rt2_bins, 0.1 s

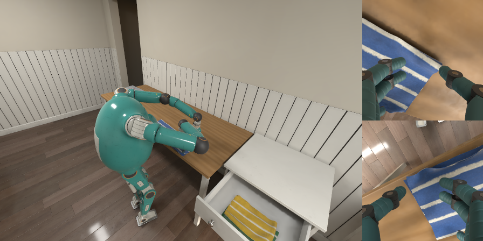R 338 -155 850, 1 1 -100, 17 99 1, 49, tips 0 -34 145, 12 33 147, -12 33 147. L 480 -123 852, -1 1 -100, 62 -78 -1, 49, tips 0 33 145, 12 -33 146, -12 -33 146. Base. Camera -160 -911 1666, 45 72 -52, 86 -51 5

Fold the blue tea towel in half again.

0 128 128 123 129 129 130 154 128 128 128 128 128 128 128 128 128 127 128 123 129 129 128 157 128 128 128 128 128 128 128 128 128 128 128 128
